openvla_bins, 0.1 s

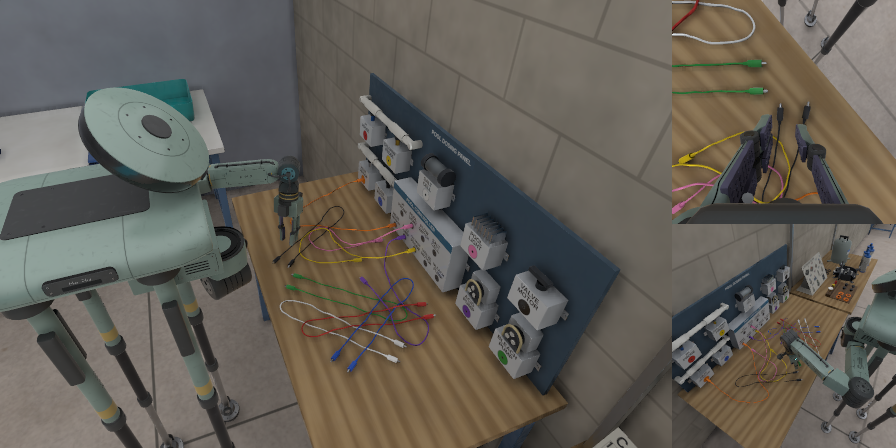R -162 42 1450, -7 86 50, -93 -24 29, 30. Base. Camera 1072, 0 -77 -63

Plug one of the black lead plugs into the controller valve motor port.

128 128 128 128 128 128 63 128 124 128
